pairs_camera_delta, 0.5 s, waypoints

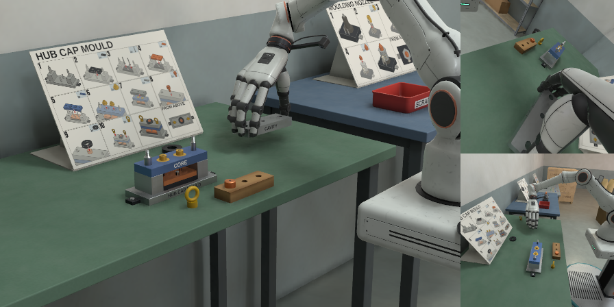R 96 -77 1974, -1 96 29, -57 24 -79, 136, tips 21 -18 173, 31 148 175, 5 161 174, -18 157 170, -39 146 147. Base. Camera 608, -1 -95 -32

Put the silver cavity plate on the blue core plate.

position x=-10 y=-30 z=-26 rotation rx=+0.1 ry=-0.1 rz=+0.3 thumb thumb_x=-8 thumb_y=+16 thumb_z=+1 index index_x=-4 index_y=-1 index_z=+0 middle middle_x=+5 middle_y=-21 middle_z=+3 ring ring_x=+3 ring_y=-17 ring_z=+4 little little_x=+0 little_y=+2 little_z=-1 | base forward=+0 left=+0 turn_left=+0.0
